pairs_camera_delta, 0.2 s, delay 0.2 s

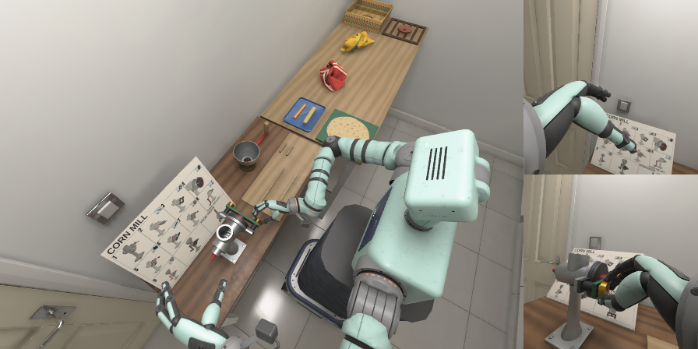R -12 160 845, -71 66 23, -70 -67 -25, 19, tips 10 21 104, 19 53 104, 3 52 104. L -119 200 424, -20 -47 86, 97 3 24, 81, tips 13 10 103, 18 -89 104, 3 -89 105. Base. Camera 982, 0 -51 -86

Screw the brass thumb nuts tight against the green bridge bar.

R: position x=+0 y=+2 z=+0 rotation rx=-2.8 ry=+4.4 rz=-2.7 grip=-17 thumb thumb_x=+8 thumb_y=+34 thumb_z=-15 index index_x=-2 index_y=-20 index_z=-8 middle middle_x=+0 middle_y=-9 middle_z=-3 | L: position x=-1 y=+1 z=+0 rotation rx=+0.0 ry=+0.1 rz=-0.1 | base forward=+0 left=+0 turn_left=+0.0
